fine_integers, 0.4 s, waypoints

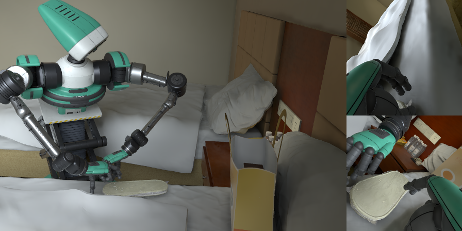R 555 -16 90, -4 34 -94, -9 93 34, 96, tips 15 -15 121, 24 106 124, 6 106 126, -10 40 66, -21 39 60. L 428 42 35, 18 -26 -95, 16 96 -23, 25, tips 15 -27 124, 24 -67 126, 6 -67 125, -10 -40 66, -22 -40 59. Camera 1709 -420 819, -81 49 -34, 50 86 5
55502,-1551,9041,1407,-30706,-5453,9600,1476,-1464,12118,2374,10608,12418,634,10619,12551,-985,4035,6596,-2142,3899,5974,42791,4159,3467,2018,29124,-3712,2469,1504,-2722,12445,2371,-6701,12576,644,-6682,12535,-974,-4044,6599,-2158,-3960,5895

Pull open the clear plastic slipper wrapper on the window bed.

55479,-1151,8999,1140,-30783,-5277,9600,1432,-1642,12034,2367,10610,12441,629,10638,12548,-990,4035,6599,-2145,3923,5976,43342,9628,6251,1085,28748,-4648,2467,1504,-2652,12504,2367,-6694,12577,642,-6675,12538,-975,-4046,6626,-2075,-3885,5955
